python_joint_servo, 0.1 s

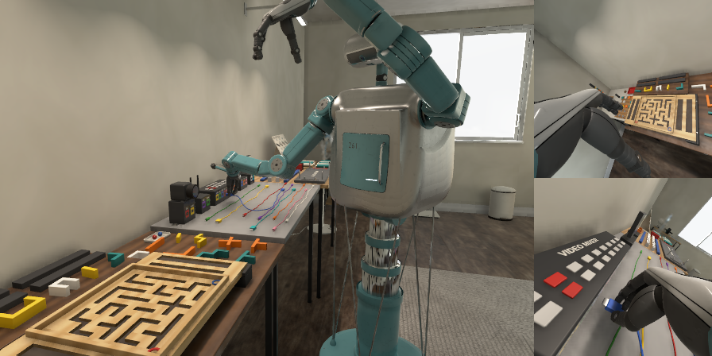R joints 35 21 68 68 -54 -75 78, 242 -747 49, 11 -19 -98, -79 -61 3, 12, tips 15 32 124, 22 60 125, 4 57 124. L joints 116 11 -55 62 60 -109 42, 559 99 574, 0 0 -100, -100 0 0, 96, tips 15 12 123, 21 -106 124, 4 -106 125. Torso joints 355. Base. Camera 1066 794 436, -55 -81 -18, -83 56 0
right.servo_j([0.603, 0.365, 1.193, 1.188, -0.941, -1.305, 1.356])
right.gripper.move(0.012)
right.move_thumb(0.015, 0.032, 0.124)
right.move_index(0.022, 0.060, 0.125)
right.move_middle(0.004, 0.057, 0.124)
left.servo_j([2.028, 0.189, -0.964, 1.091, 1.049, -1.900, 0.728])
left.gripper.move(0.096)
left.move_thumb(0.015, 0.012, 0.123)
left.move_index(0.021, -0.106, 0.124)
left.move_middle(0.004, -0.106, 0.125)
torso.move(0.355)
base.move(0.000, 0.000, 0.000)

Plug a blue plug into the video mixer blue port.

right.servo_j([0.623, 0.399, 1.182, 1.120, -0.951, -1.291, 1.386])
right.gripper.move(0.000)
right.move_thumb(0.019, 0.045, 0.120)
right.move_index(0.021, 0.049, 0.121)
right.move_middle(0.004, 0.055, 0.123)
